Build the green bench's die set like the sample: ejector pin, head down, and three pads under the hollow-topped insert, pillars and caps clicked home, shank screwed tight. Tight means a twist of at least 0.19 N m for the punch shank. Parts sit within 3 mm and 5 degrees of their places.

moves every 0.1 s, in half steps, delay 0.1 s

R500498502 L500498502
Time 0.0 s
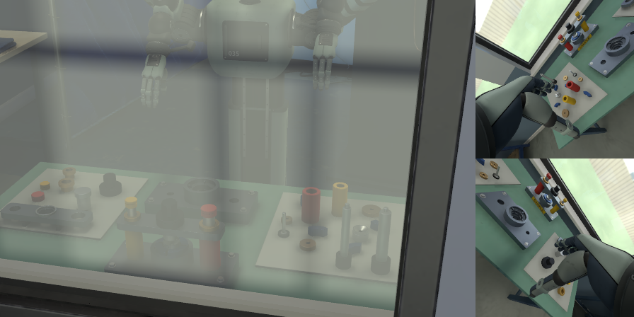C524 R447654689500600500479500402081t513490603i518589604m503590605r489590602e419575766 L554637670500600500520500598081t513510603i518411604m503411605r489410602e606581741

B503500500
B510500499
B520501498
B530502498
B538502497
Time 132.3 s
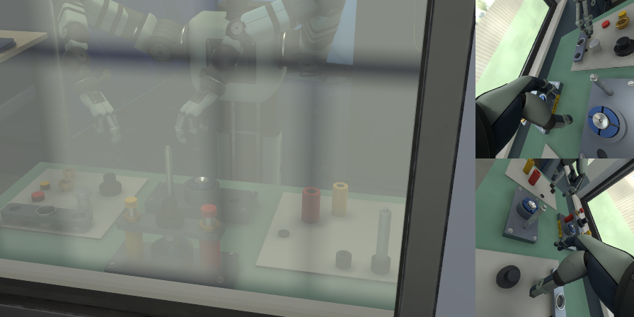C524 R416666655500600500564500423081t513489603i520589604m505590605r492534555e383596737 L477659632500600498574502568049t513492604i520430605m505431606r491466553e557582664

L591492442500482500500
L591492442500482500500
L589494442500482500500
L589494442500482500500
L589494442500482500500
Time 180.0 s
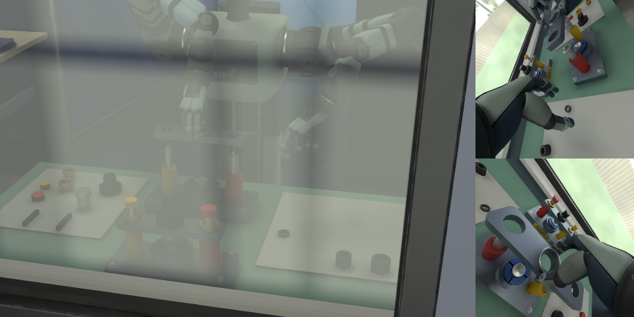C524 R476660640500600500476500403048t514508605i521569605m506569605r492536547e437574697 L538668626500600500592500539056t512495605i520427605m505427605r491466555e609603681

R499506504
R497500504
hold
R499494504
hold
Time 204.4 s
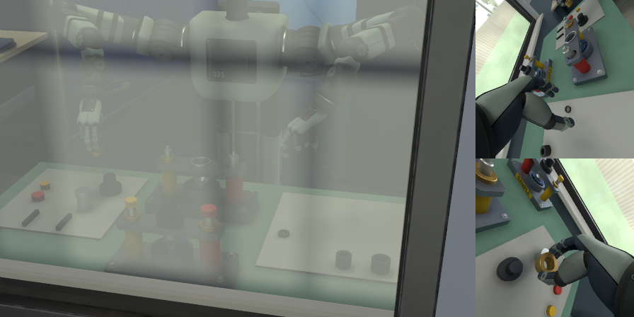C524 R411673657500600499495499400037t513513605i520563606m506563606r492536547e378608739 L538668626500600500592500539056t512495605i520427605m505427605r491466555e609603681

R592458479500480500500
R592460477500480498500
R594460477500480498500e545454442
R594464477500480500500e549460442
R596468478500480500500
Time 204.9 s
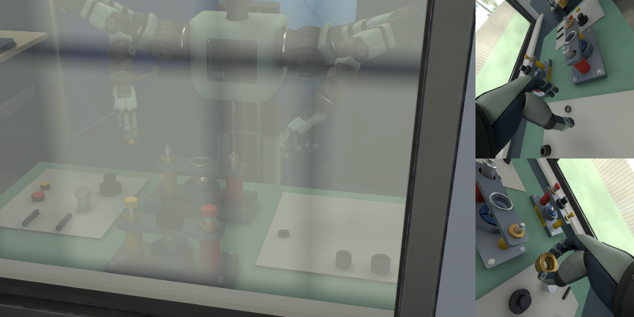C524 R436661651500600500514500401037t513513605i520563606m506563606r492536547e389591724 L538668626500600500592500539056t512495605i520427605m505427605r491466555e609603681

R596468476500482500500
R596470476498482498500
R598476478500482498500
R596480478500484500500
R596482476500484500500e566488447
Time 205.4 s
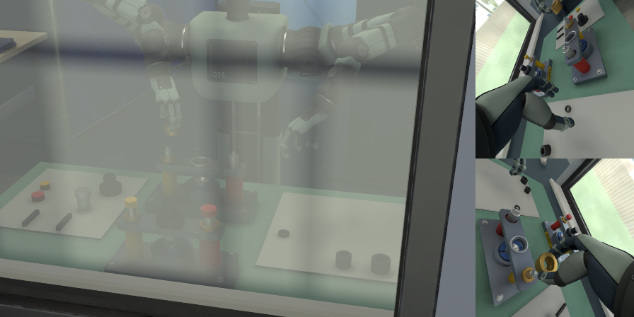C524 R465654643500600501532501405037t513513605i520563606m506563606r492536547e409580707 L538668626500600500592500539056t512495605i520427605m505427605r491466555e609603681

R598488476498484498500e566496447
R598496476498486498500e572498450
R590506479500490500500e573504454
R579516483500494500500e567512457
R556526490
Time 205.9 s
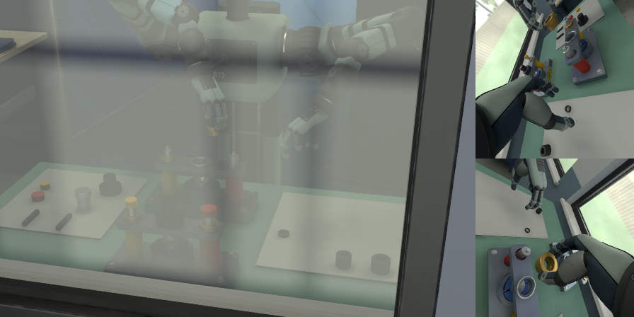C524 R489653637500600501543501410037t513513605i520563606m506563606r492536547e425579696 L538668626500600500592500539056t512495605i520427605m505427605r491466555e609603681

R531534494
R512530498
R502522502
R497512504t500517497
R497506504
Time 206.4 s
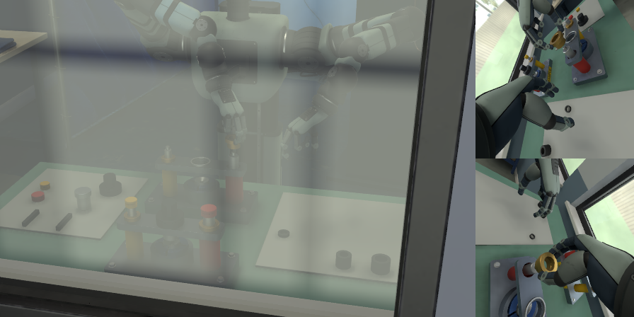C524 R498661635500600500544500410037t513513605i520563606m506563606r492536547e433583690 L538668626500600500592500538056t512495605i520427605m505427605r491466555e609603681

hold
hold
hold
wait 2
R495498503
hold
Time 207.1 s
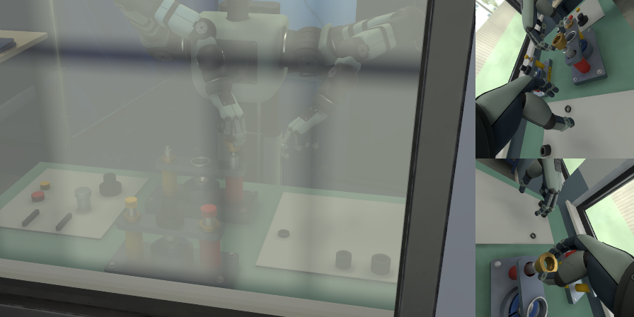C524 R497661635500600500544500410037t512513604i520562606m506563606r492536547e433583690 L538668626500600500592500539056t512495605i520427605m505427605r491466555e609603681

hold
hold
R497500504498500500500
R500500502496500499500
R500504502496500501500
R500508502
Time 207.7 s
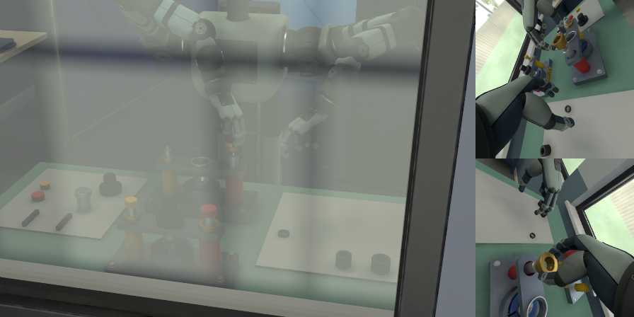C524 R497662635500600499544499410037t512513604i520562606m506563606r492536547e432583690 L538668626500600500592500539056t512495605i520427605m505427605r491466555e609603681

R499508504
R497508504
R497510504
R498510502
R498508502
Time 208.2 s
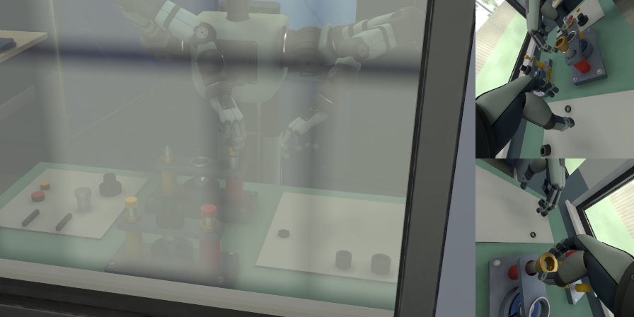C524 R497665635499600498544498410037t512513604i520562606m506563606r492536547e433585688 L538668626500600500592500539056t512495605i520427605m505427605r491466555e609603681

R498508502
R499510504
R499510504
R497510504
R497508504
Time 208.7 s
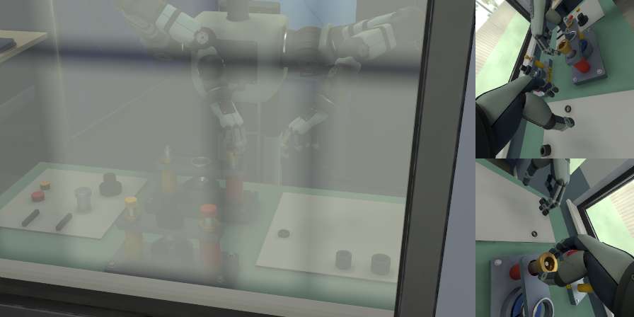C524 R497668634499600498544498410037t512513604i520563606m506563606r492536547e433586687 L538668626500600500592500539056t512495605i520427605m505427605r491466555e609603681

R497508504
R497510504
R497510504
R497510504
R497510504
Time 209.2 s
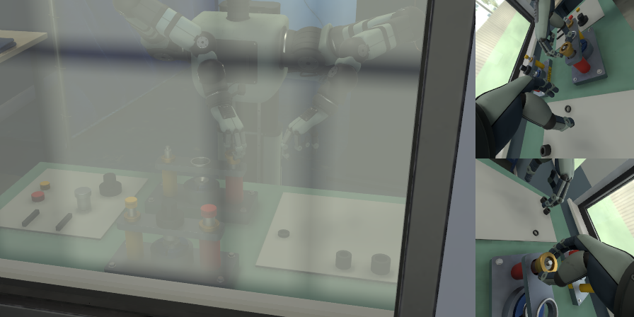C524 R497670634499600498544498410037t512513604i520563606m506563606r492536547e434587686 L538668626500600500592500539056t512495605i520427605m505427605r491466555e609603681

R497510504
R497510504
R497510504t501517497m499490497
R497510504
R497510504
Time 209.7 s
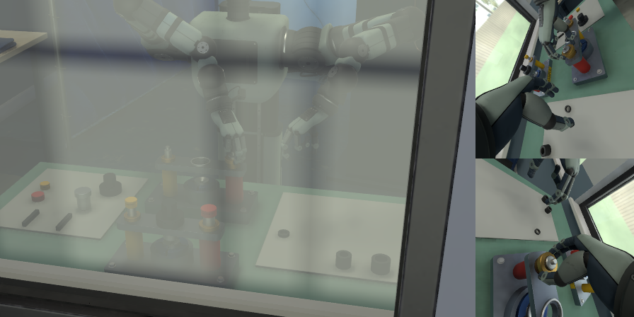C524 R497673634499600498544498410037t512514605i520563606m505563606r492536547e434589685 L538668626500600500592500539056t512495605i520427605m505427605r491466555e609603681

R497512504
R498498502
hold
hold
R497498504
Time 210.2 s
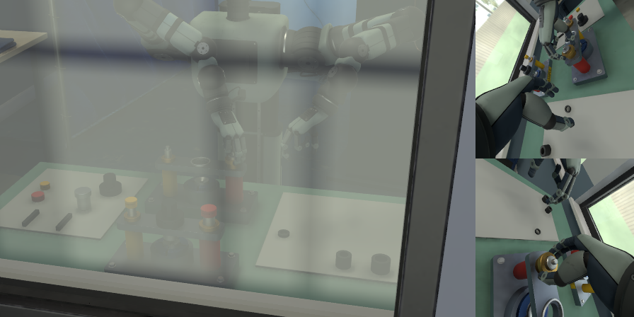C524 R498674634499600498544499410037t513513605i520563606m505562605r492536547e434589685 L538668626500600500592500538056t512495605i520427605m505427605r491466555e609603681

hold
hold
R497500504500492500500
R497502504500484498500
R497504504500478498500
R497502504500478500500
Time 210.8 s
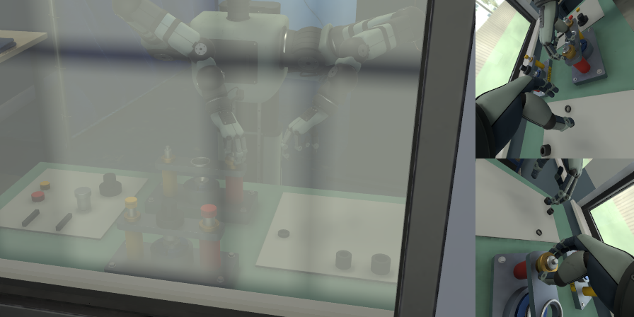C524 R498674635500600498551498414037t513513605i520563606m505563605r492536547e431590685 L538668626500600500592500539056t512495605i520427605m505427605r491466555e609603681

R497500504500494500500
R497500504500516500500
R497500504500530500500
R497500504498532500500
R497498504498514500500
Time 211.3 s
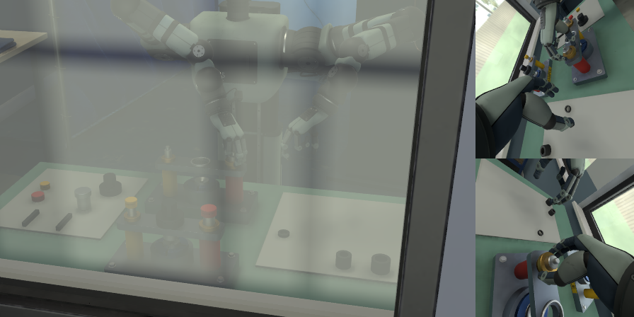C524 R497675634500600498544499410037t513514605i520563606m505563605r492536547e435589685 L539668626500600500592500539056t512495605i520427605m505427605r491466555e609603681

R497498504500494500500
hold
hold
Rt499516497i499491498m501490497
hold
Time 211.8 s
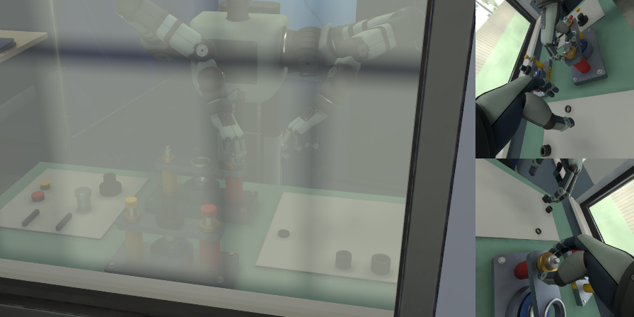C524 R497675634500600498544498410037t513514605i520563606m505563605r492536547e434589685 L538668626500600500592500538056t512495605i520427605m505427605r491466555e609603681

hold
R497500504
R497502504
R497506504
R497508504
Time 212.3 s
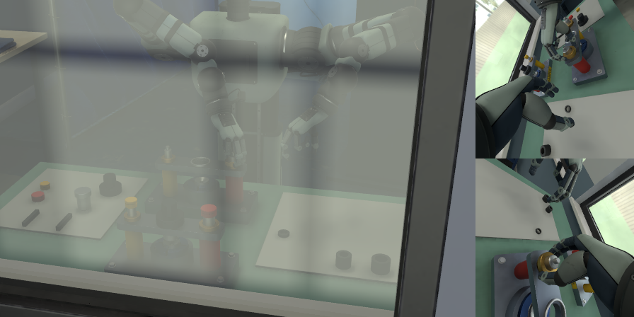C524 R497675634500600498544498410037t512514605i520563606m506563605r492536547e434590685 L538668626500600500592500539056t512495605i520427605m505427605r491466555e609603681

R497508504
R497506504
hold
hold
Rt500512498i499494499m500492498
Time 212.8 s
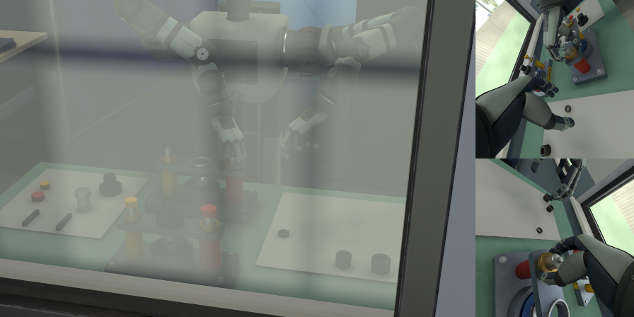C524 R497677634500600498544498410037t512514604i520563606m506563605r492536547e435590684 L538668626500600500592500539056t512495605i520427605m505427605r491466555e609603681

R497498504t500504500i500498500m500497500
R497494504t500499500i500501500m500501500
R497490504
R498480502t500499500
R498468502t500499500i500501500m500500499
R497450504t500497500i500504500m500503500r500499502
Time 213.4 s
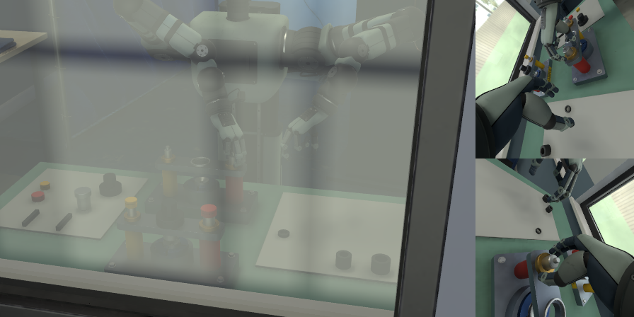C524 R497673634500600498544498410040t512512605i520564606m506564605r492536547e434588686 L538668626500600500592500538056t512495605i520427605m505427605r491466555e609603681

R493438505t500494500i500507500m500507500r500499504e489474523
R462444511500508500500t500494500i500507500m500508500r500498505e467474530
R426460520500516500500r500499505e448478537
R405480525500522500500r500499504e438484539
R399496528500524500500r500500503e436494539
